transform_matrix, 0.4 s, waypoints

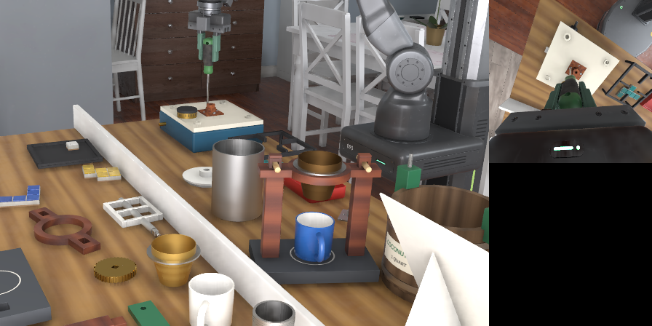R 443 -398 1010, 0 -1 -100, -56 83 -1, 33. Base. Camera 1314 1323 1403, -47 -81 -34, -87 49 4
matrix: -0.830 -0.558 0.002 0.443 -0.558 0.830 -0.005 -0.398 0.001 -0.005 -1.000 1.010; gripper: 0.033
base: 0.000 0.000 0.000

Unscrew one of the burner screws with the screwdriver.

matrix: -0.022 -1.000 0.000 0.442 -1.000 0.022 0.000 -0.398 0.000 0.000 -1.000 1.007; gripper: 0.023
